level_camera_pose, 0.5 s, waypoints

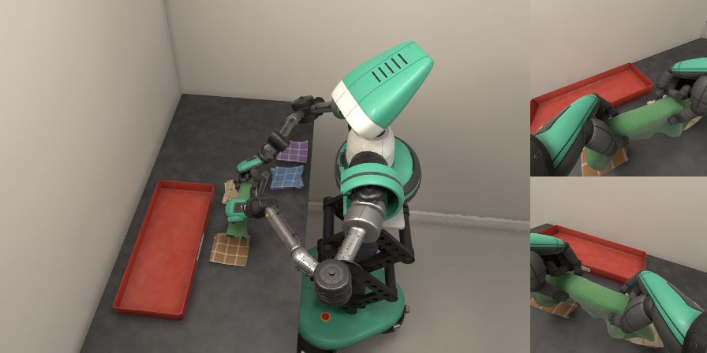R -73 1253 1085, -7 91 -41, -99 0 16, 18, tips 14 24 125, 14 69 125, 6 45 62, -10 43 56, -22 42 51. L -89 1251 983, 7 91 40, 99 -1 -17, 16, tips 14 -25 125, 16 -68 126, 6 -45 63, -10 -43 56, -22 -42 51. Base. Camera 2229, 0 74 68, 100 0 0
R482813521493591459401500516018t500500500i500500500m500500500r500500500l500500500 L478813496507591540599499483016t500500500i500500500m500500500r500500500l500500500 B500500500

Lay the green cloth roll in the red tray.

R482813521493591459401500516002t505537485i506465485m500500501 L478812496507591540599499483002t505462485i504536485l501500501 B504500498
